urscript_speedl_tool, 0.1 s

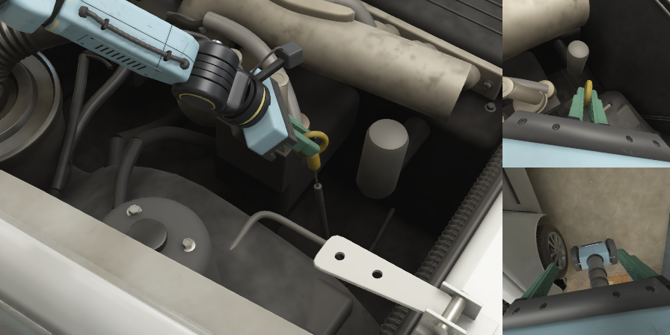R -289 637 -12, 0 100 0, -57 0 -82, 110. L 99 922 697, 65 75 9, 21 -7 -97, 9. Camera 1736, 2 82 58, 100 -2 0

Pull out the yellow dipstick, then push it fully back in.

speedl(in_tool([0.000, 0.000, 0.000, 0.00, 0.00, 0.00]), a=5) # right
rq_move(0) # right
speedl(in_tool([0.041, -0.002, -0.073, 0.00, 0.00, 0.00]), a=5) # left
rq_move(255) # left
